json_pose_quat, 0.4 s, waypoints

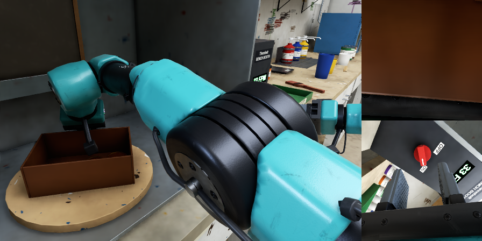R 575 -271 102, 95 25 -20, -4 71 71, 46. L 948 125 61, 52 -31 -80, 51 86 0, 18. Camera 369 362 346, 64 -65 -40, -71 -71 2
{"right": {"position": [0.575, -0.271, 0.102], "rotation": [0.545, 0.210, 0.746, 0.321], "gripper": 0.046}, "left": {"position": [0.948, 0.125, 0.061], "rotation": [0.306, 0.249, 0.915, -0.083], "gripper": 0.018}}

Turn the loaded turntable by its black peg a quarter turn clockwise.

{"left": {"position": [0.902, 0.079, 0.062], "rotation": [0.275, 0.462, 0.829, -0.155], "gripper": 0.012}}
